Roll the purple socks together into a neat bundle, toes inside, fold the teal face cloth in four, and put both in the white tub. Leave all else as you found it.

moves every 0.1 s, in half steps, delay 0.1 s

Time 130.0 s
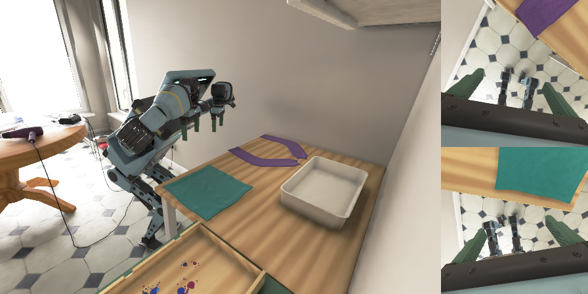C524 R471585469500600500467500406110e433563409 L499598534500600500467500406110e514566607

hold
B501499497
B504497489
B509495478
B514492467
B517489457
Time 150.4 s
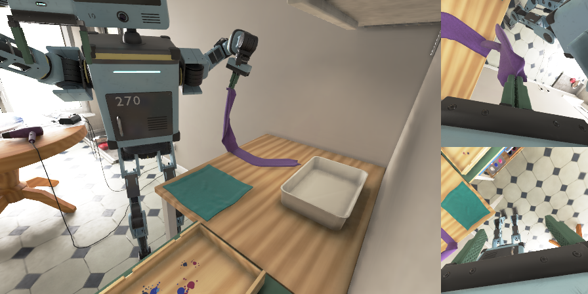C524 R405507384501600500408500461110e336488385 L516537515469594516416465542003e506492579

hold
hold
hold
hold
hold
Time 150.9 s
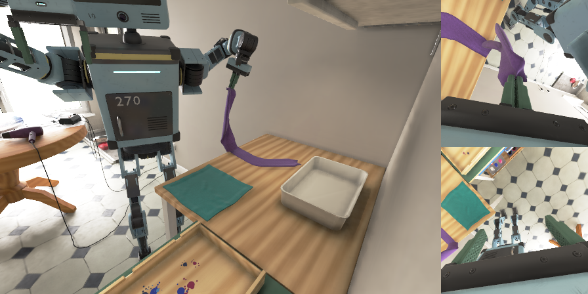C524 R405507384501600500408500461110e336488385 L516537515469594516416465542003e506492579

hold
hold
hold
hold
hold
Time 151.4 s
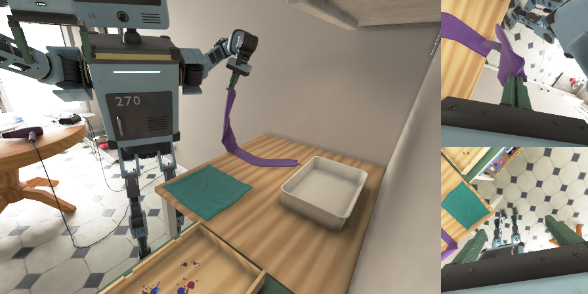C524 R405507384501600500408500461110e336488385 L516537515469594516416465542003e506492579

hold
hold
hold
hold
hold
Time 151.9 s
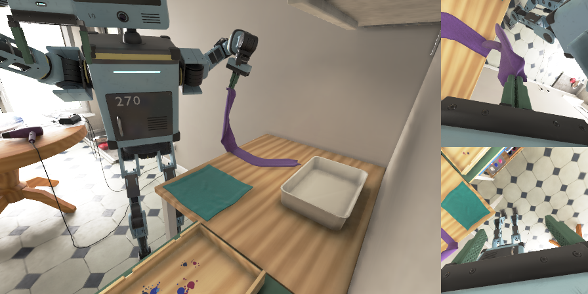C524 R405507384501600500408500461110e336488385 L516537515469594516416465542003e506492579

hold
hold
L508498511509474495500
L517494525518448491500
L518494529520440489500e461468504
L516496527516446490500
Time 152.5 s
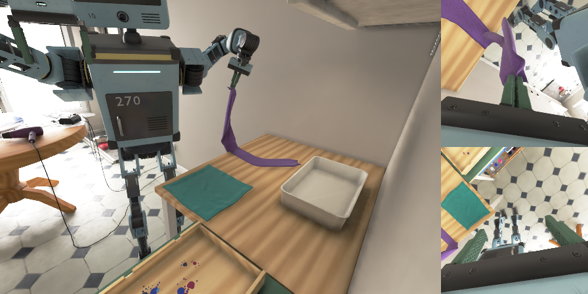C524 R405507384501600500408500461110e336488385 L518537519469594516407467517003e502488579

L510498516511466494500
hold
hold
L500500500
hold
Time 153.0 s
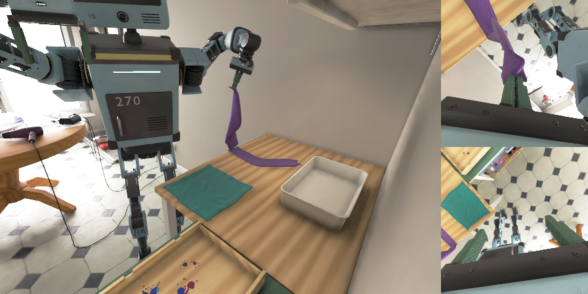C524 R405507384501600500408500461110e336488385 L520536521469594516405470496003e498484579

hold
hold
hold
hold
hold
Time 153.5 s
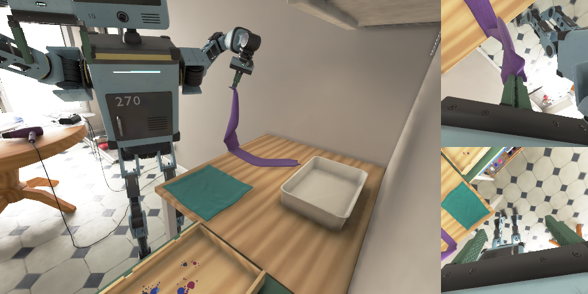C524 R405507384501600500408500461110e336488385 L520536521469594516405470496003e498485579

hold
hold
hold
hold
hold
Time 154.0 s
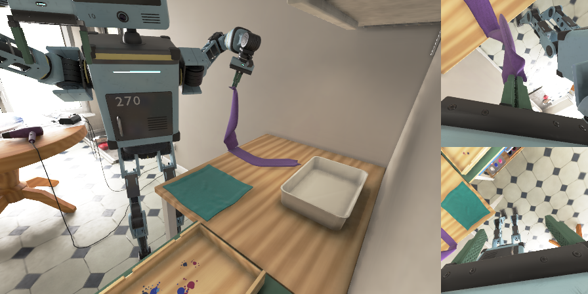C524 R405507384501600500408500461110e336488385 L520536521469594516405470496003e498485579

hold
hold
hold
hold
hold
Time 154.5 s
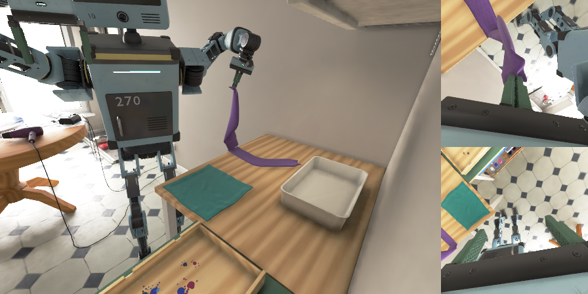C524 R405507384501600500408500461110e336488385 L520536521469594516405470496003e498485579

hold
hold
hold
hold
hold
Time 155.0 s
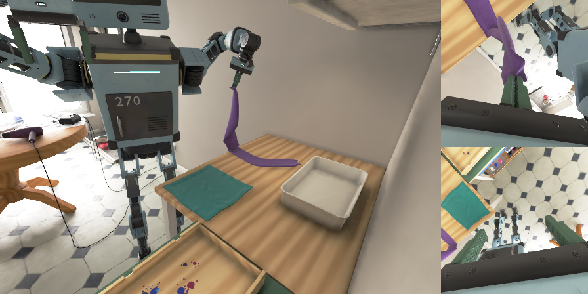C524 R405507384501600500408500461110e336488385 L520536521469594516405470496003e498485579

hold
hold
hold
hold
L515516496
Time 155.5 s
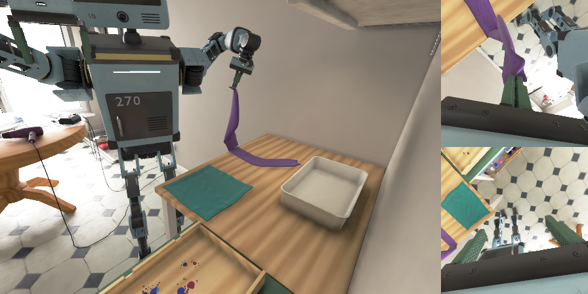C524 R405507384501600500408500461110e336488385 L520536521469594516405470496003e498485579

L531534493
L536550487498504502500
L537560483496508501500
L542564478494512499500
L547566473494514497500
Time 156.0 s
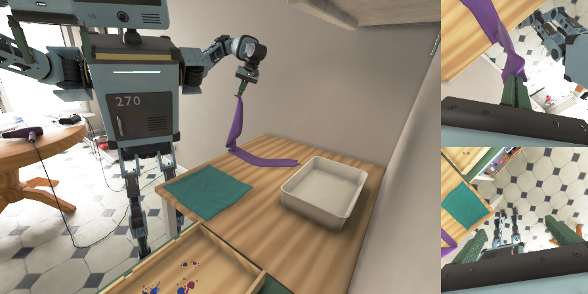C524 R405507384501600500408500461110e336488385 L528548518469594515405468500003e506488577

L553566470493514495500
L555566468493516495500
L557566468493516495500
L557566468493516495500
L557566468491516495500
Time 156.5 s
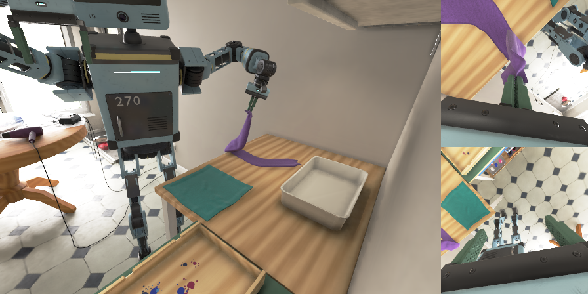C524 R405507384501600500408500461110e336488385 L542567509474596514405472516003e521495570

L559566468491514493500
L561564471493512493500
L563562473493512491500
L564560475493512491500
L566560476494510489500
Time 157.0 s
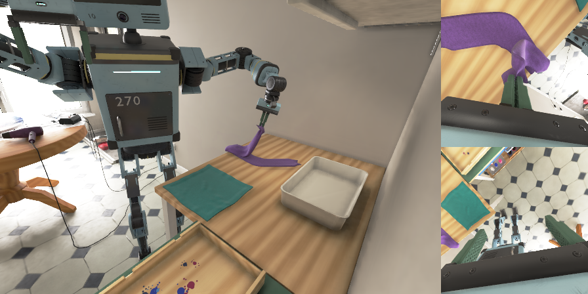C524 R405507384501600500408500461110e336488385 L559584501481598510407479529003e533503561

L568560476494508489500
L568558476494508489500
L568558478494510489500
L568560476494510489500
L568560476494510489500
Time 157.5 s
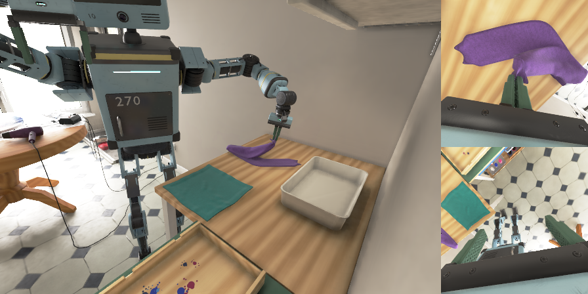C524 R405507384501600500408500461110e336488385 L579603494491599505408490539003e543514548

L566558478494508489500
L564556477494508489500
L560552479495506491500
L551546481497504493500
L543540482
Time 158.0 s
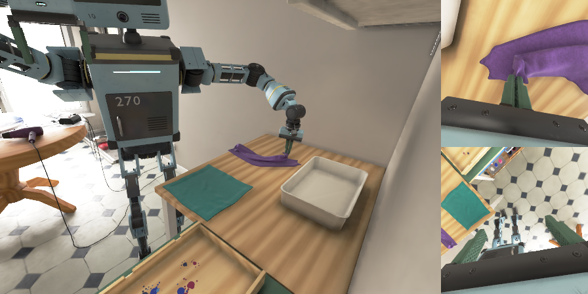C524 R405507384501600500408500461110e336488385 L595618488499600501411498545003e548525536

L535534483
L528526486500500498520
L518512491
L509494495500500500523
L511464496498496500500
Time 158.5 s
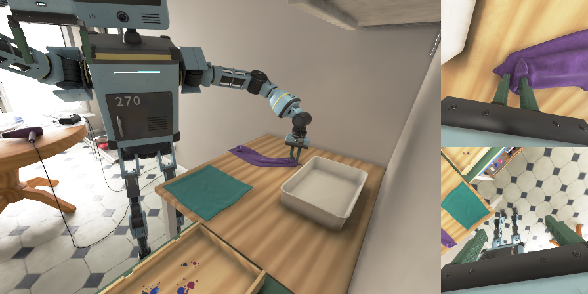C524 R405507384501600500408500461110e336488385 L601623484499600501411499545026e549531529

L517438494498486500510
L508424499499458504500
L495426507501434508506
L491440509503436507500
L491456507501450504500
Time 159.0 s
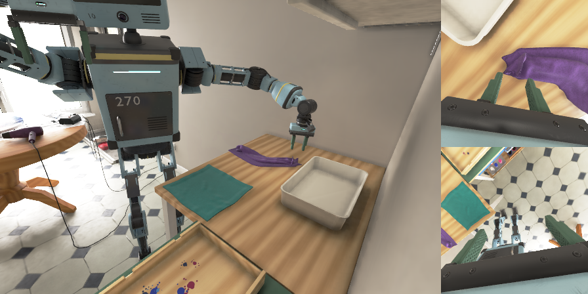C524 R405507384501600500408500461110e336488385 L602606485496600500401496512044e549527533

L495476505501472504500
hold
hold
hold
L470502510500492498500
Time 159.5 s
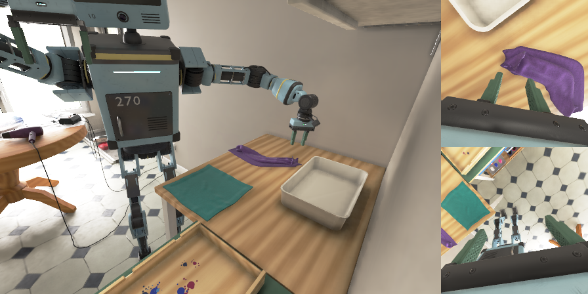C524 R405507384501600500408500461110e336488385 L601602485493600500400493494044e549525534

L436504521500484498500
L412504535500478498500e471456570
L397504539501472496497
L391506542501470496500
L389506542500472498500
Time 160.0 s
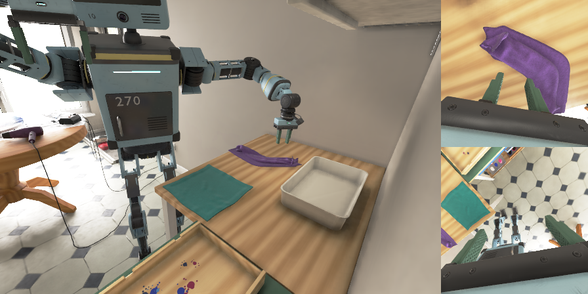C524 R405507384501600500408500461110e336488385 L578603494497600500404497473041e541513552

L389506542500472500500
L389506542500470500500
L389506542500470498500e457462542
L393506539498472498500
L410504531498476498500
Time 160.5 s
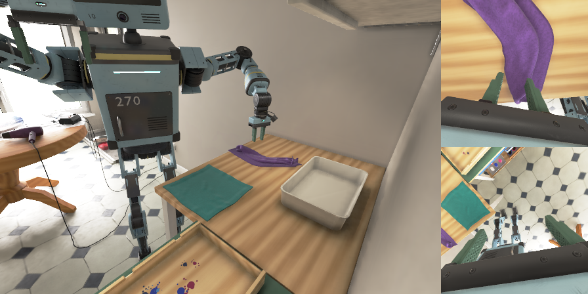C524 R405507384501600500408500461110e336488385 L549605506499600500415499448041e529501564

L434504524500482500500
L464502513
hold
hold
hold
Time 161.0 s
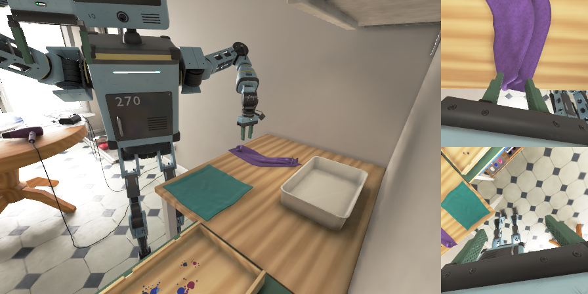C524 R405507384501600500408500461110e336488385 L540605510500600500419500441041e526498566

hold
hold
L501532494500502500496
L502566488500506500493
L502580486500506500500
L501576490500506500500
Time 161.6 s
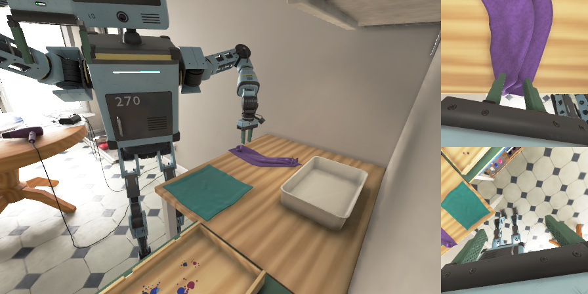C524 R405507384501600500408500461110e336488385 L540614508499600500417499444034e533504560

L501560494
L498542498
L498520500
L500506500
hold
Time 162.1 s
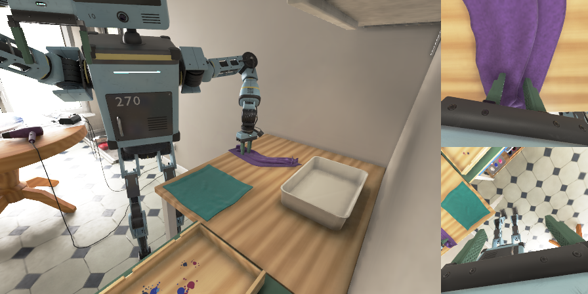C524 R405507384501600500408500461110e336488385 L540626507500600500416500445034e538510555

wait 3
L500502500500500500466
hold
L502502500
hold
hold
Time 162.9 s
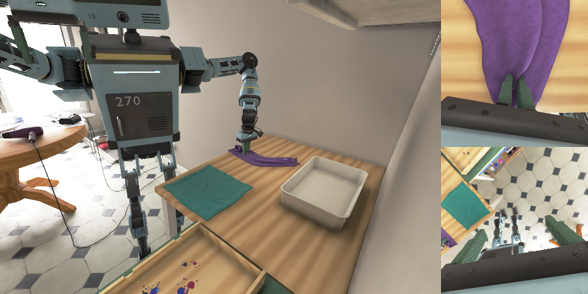C524 R405507384501600500408500461110e336488385 L540627507500600500416500445005e538510555

hold
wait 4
L496478489500504500500e492496511
L491460476500508500500e487494518
L484468459500512500500e500506502
L480492446500516500500e520518477
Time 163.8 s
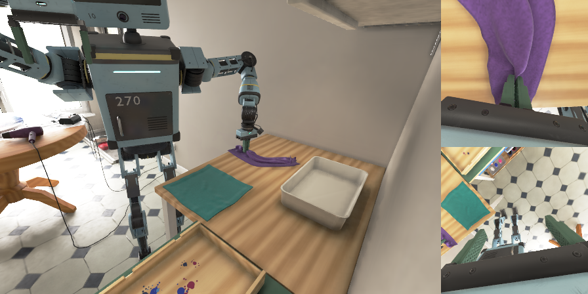C524 R405507384501600500408500461110e336488385 L539621504500600500414500449004e537510557

L483514449500516500500e527526466
L489528466500512500500e523530469
L492522485
hold
hold
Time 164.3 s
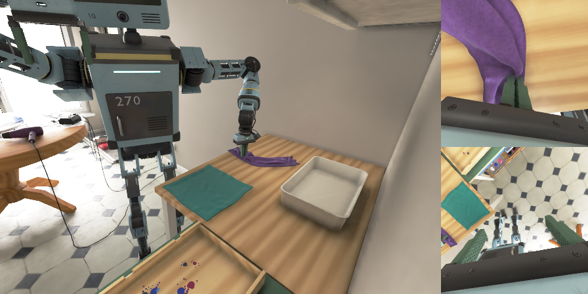C524 R405507384501600500408500461110e336488385 L535625494500600500410500457004e542516550

L500500500
hold
hold
hold
L500496500500500500520
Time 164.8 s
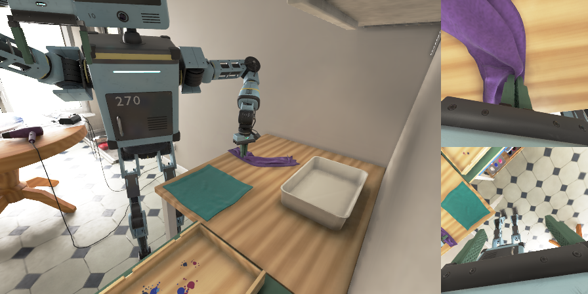C524 R405507384501600500408500461110e336488385 L535625494500600500410500457004e542516550

L502488500500500500522
L508462499
L516438498
L539430496500504502500
L564436491500510502506
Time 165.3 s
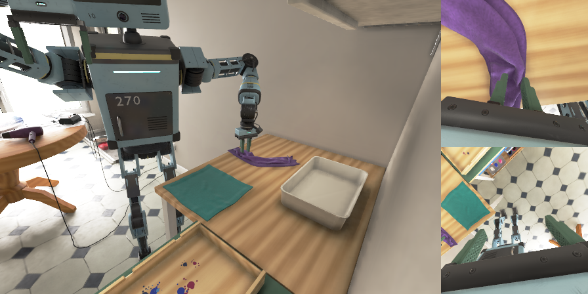C524 R405507384501600500408500461110e336488385 L540613494500600500409499458026e538510556

L589458489502514502500
L607480488502518502503e510516489
L613488487499520504500
L613488487499520504504
L613488487500520502500
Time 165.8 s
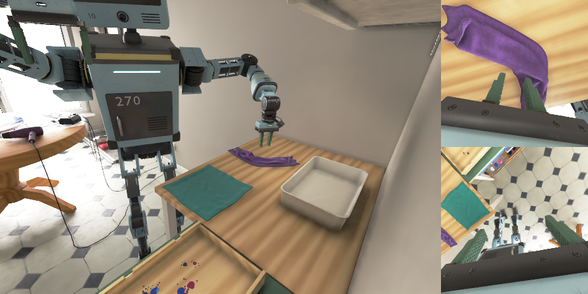C524 R405507384501600500408500461110e336488385 L567605490496600499404496474039e540513552

L613488487500520502503
L615488487500520502500
L611488488500520502500
L593490490500516500500
L570492492500512500500
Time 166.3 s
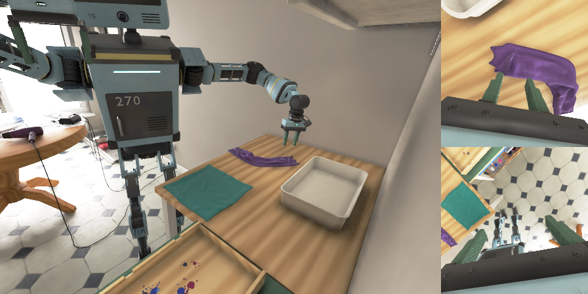C524 R405507384501600500408500461110e336488385 L596602486493600499401493491042e547522538

L539496498
L512500500502502498503
hold
hold
hold
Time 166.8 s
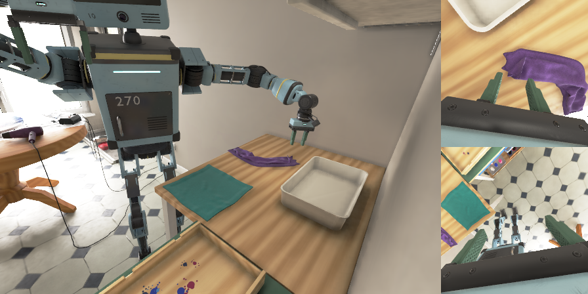C524 R405507384501600500408500461110e336488385 L601602485493600500400493494045e549524534

hold
hold
hold
L502500502
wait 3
L498526500500500502504
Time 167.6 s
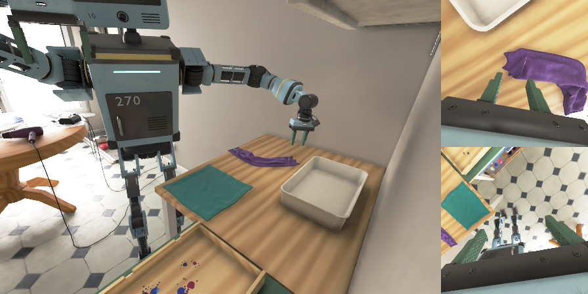C524 R405507384501600500408500461110e336488385 L601602486493600500400493494045e548524534

L496552501499498504511
L494572501499498504500
L494578501499498504500
L494572501499498504500
L496558501
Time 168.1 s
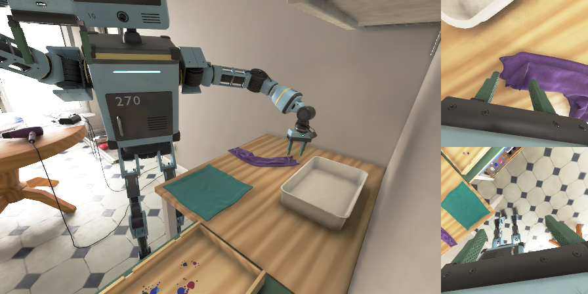C524 R405507384501600500408500461110e336488385 L600618486490599499401490492056e549529530

L496546501
L496534501500500500503
L498518500
hold
hold
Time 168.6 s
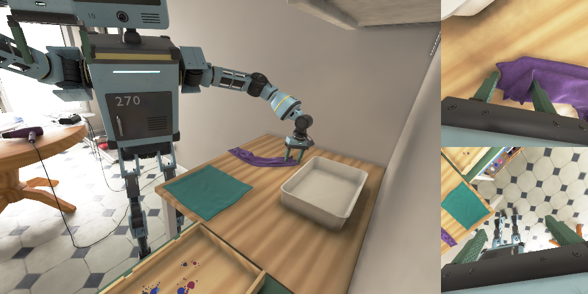C524 R405507384501600500408501461110e336488385 L599627486490599499401490492059e550534526

hold
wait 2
L500504498500500502460
L500504498500500502460
L498504498500500502460
L496504497500500500460
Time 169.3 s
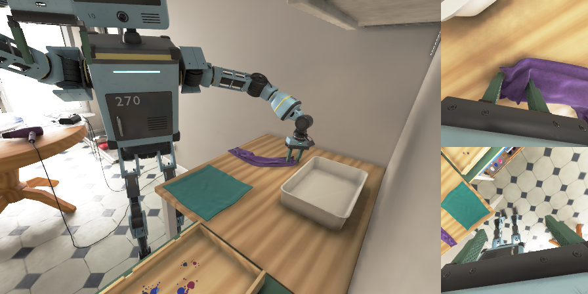C524 R405507384501600500408500461110e336488385 L599627486489599499401489492027e550535526

hold
hold
L502504500
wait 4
L500500500
L492478499501502492500
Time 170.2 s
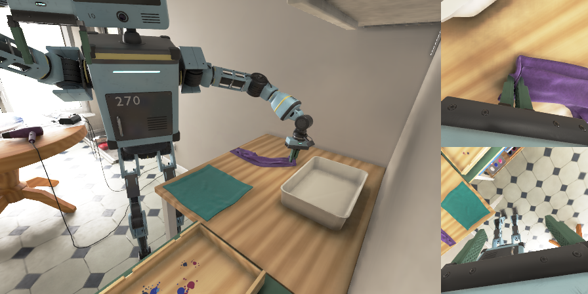C524 R405507384501600500408501461110e336488385 L599627485489599499401489492005e550534526

L484456498501502482500
L472448498502500472500
L458454496503500468500
L450468495504500462500
L446494494502500458500
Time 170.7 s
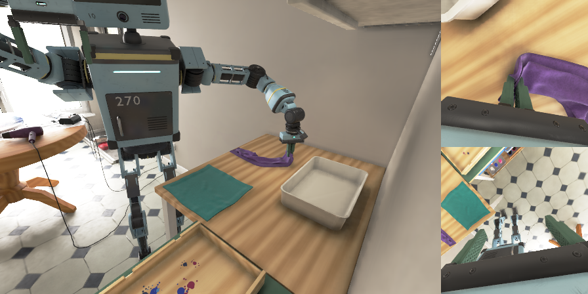C524 R405507384501600500408500461110e336488385 L592616485512599502401512492005e546521541

L444516494502500458500
L455528493501500466500
L471532494501500478515
L486518496500500488500
L494498499501500496514
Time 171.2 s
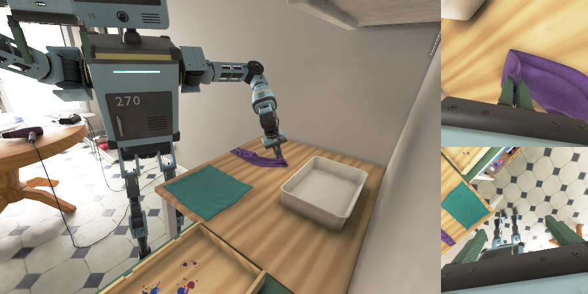C524 R405507384501600500408500461110e336488385 L581621484540592503409540492015e546521542

L490478500499500506500
L490462500500500516500e490482525
L508454503499500530500e488482526
L526452504498500542504
L544456507497498548500
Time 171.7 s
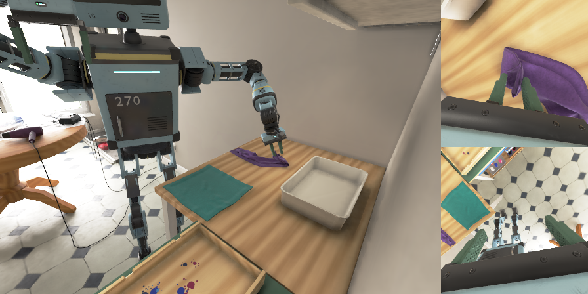C524 R405507384501600500408501461110e336488385 L579614484531595503405531492029e544519545

L552464506497498550500
L544472503495500544500
L532478501495500532500
L516488500497500518500
hold
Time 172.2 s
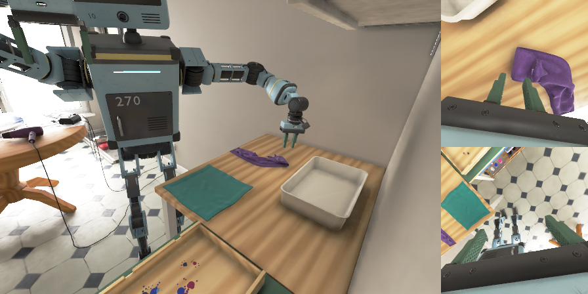C524 R405507384501600500408500461110e336488385 L591604485489599499401489491033e547522539

L500500500
hold
hold
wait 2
L496524497499500504500
L492548497501498508500
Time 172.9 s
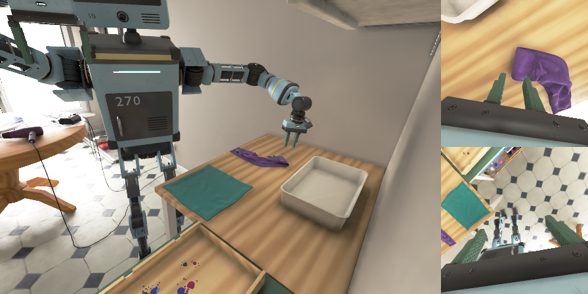C524 R405507384501600500408500461110e336488385 L591604485488599499401488492033e547522539

L491566495500498512500
L489570494498498514500
L488564496499498510500
L490552497499498506500
L492538499
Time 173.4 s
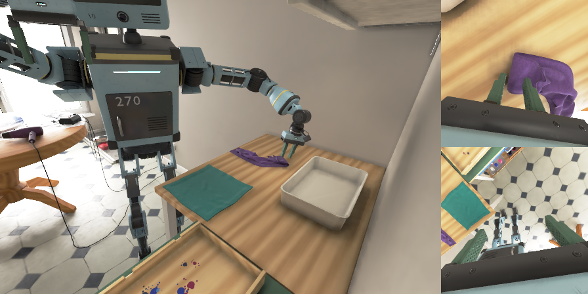C524 R405507384501600500408500461110e336488385 L589620484478598498403478490033e549530531

L492528501
L496516499
L498506500500500500468
L500506498
hold
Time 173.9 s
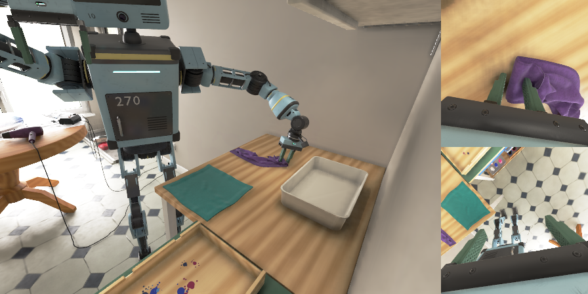C524 R405507384501600500408501461110e336488385 L587626483477597497403477490026e549532528

L502504498
hold
hold
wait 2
L500502500501500496500
L494480499500502486500
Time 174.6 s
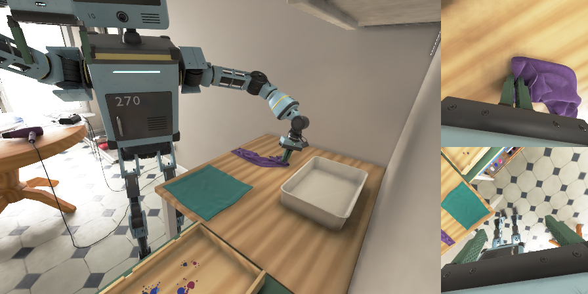C524 R405507384501600500408501461110e336488385 L587626483478597498403478490006e549532529

L484458498500504476500
L470450498501504466500
L460454496502506458500
L454468495503506454500
L452492495503506454500
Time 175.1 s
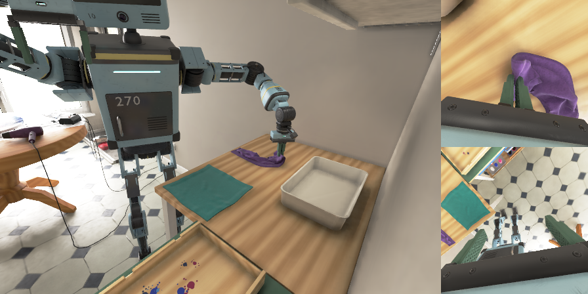C524 R405507384501600500408500461110e336488385 L580616483507600500400507493005e546521541

L452512495503506454500
L460526494502506460500
L470532496501504470516
L484520498501502482500
L494500497501502494514
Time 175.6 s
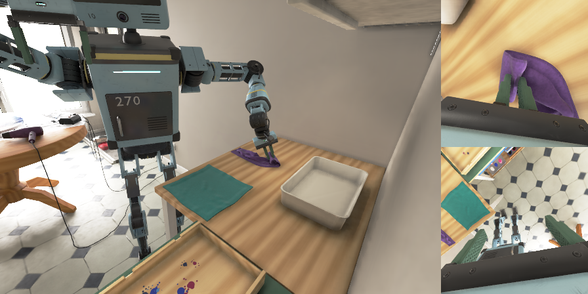C524 R405507384501600500408500461110e336488385 L569621482542591501409542498021e546521542

L492478501501500506500
L488462502500500516503
L499456504499498530500e485480530
L516454504500496542504e489484523
L532460503498494550500e497494506
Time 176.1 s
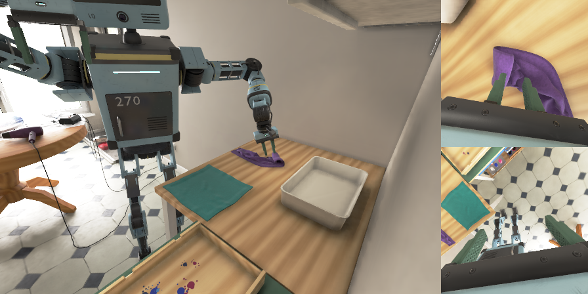C524 R405507384501600500408500461110e336488385 L569611483522598501403522497036e543517547

L540466504498494552500e506506489
L534476501497496548500
L527478498497498536500
L514486500499498520500
L504496501501500508503
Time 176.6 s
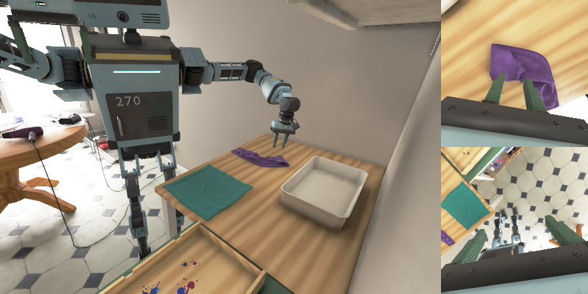C524 R405507384501600500408500461110e336488385 L577604483485599499401485494036e545519543

hold
L500500500
hold
hold
L514522504500498502500
L527544506499496506500
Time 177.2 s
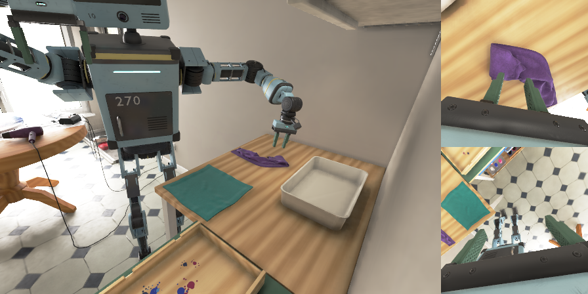C524 R405507384501600500408500461110e336488385 L577604483485599499401485494039e545519543

L537562508499496508500
L541566508499494508500
L533564509499496506500
L519554505499498504500
L506542501
